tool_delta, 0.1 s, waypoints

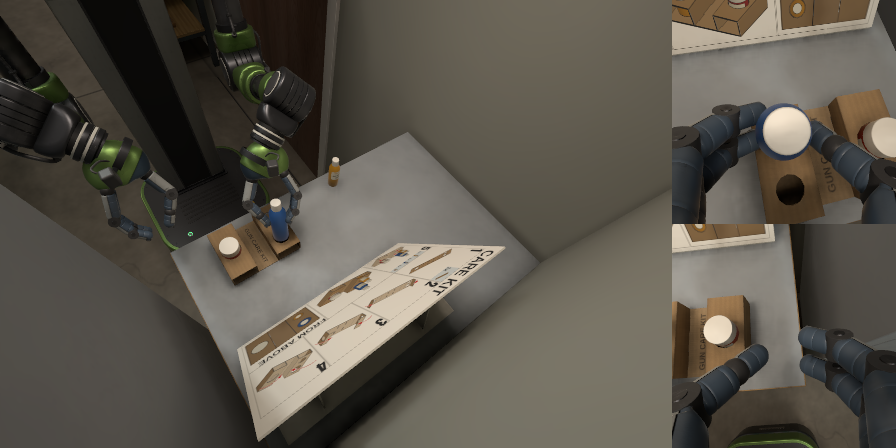R -274 525 268, 34 81 -48, -82 0 -57, 22, tips 0 -20 146, 12 19 146, -12 19 146. L -71 578 324, 21 75 -62, -95 0 -32, 27, tips 0 22 145, 12 -21 147, -12 -22 147. Base. Camera 687, 8 88 48, 100 -9 0

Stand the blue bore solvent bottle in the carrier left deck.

R500499500500500499501i500500500m500500500 L490500505499498499485t500489497i500509497m500508497 B499500500
